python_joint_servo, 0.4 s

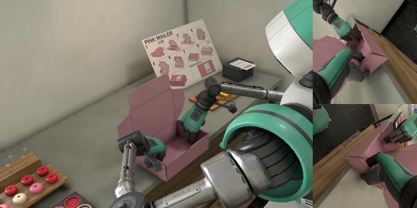R joints 39 36 -42 107 54 -77 -57, 488 -109 34, 39 -23 -89, -5 96 -27, 5, tips 15 36 124, 23 57 125, 6 54 125, -10 43 56, -22 42 51. L joints 60 55 -70 103 91 -46 -64, 492 112 43, 36 -6 -93, 7 100 -4, 15, tips 16 -35 122, 23 -66 125, 7 -64 126, -10 -42 58, -21 -41 53. Torso joints 283. Base. Camera -194 723 808, 62 -60 -50, -73 -68 -9
right.servo_j([0.673, 0.627, -0.735, 1.863, 0.944, -1.343, -1.000])
right.gripper.move(0.005)
right.move_thumb(0.015, 0.036, 0.124)
right.move_index(0.023, 0.057, 0.125)
right.move_middle(0.006, 0.054, 0.125)
right.move_ring(-0.010, 0.043, 0.056)
right.move_little(-0.022, 0.042, 0.051)
left.servo_j([1.051, 0.956, -1.227, 1.806, 1.593, -0.806, -1.121])
left.gripper.move(0.015)
left.move_thumb(0.016, -0.035, 0.122)
left.move_index(0.023, -0.066, 0.125)
left.move_middle(0.007, -0.064, 0.126)
left.move_ring(-0.010, -0.042, 0.058)
left.move_little(-0.021, -0.041, 0.053)
torso.move(0.283)
base.move(0.000, 0.000, 0.000)

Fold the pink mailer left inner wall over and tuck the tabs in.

right.servo_j([0.673, 0.627, -0.739, 1.858, 0.940, -1.346, -1.000])
right.gripper.move(0.001)
right.move_thumb(0.015, 0.059, 0.114)
right.move_index(0.023, 0.051, 0.122)
right.move_middle(0.005, 0.046, 0.122)
left.servo_j([1.052, 0.957, -1.227, 1.804, 1.591, -0.808, -1.121])
left.gripper.move(0.000)
left.move_thumb(0.019, -0.061, 0.110)
left.move_index(0.021, -0.050, 0.120)
left.move_middle(0.005, -0.045, 0.117)
left.move_ring(-0.011, -0.042, 0.058)
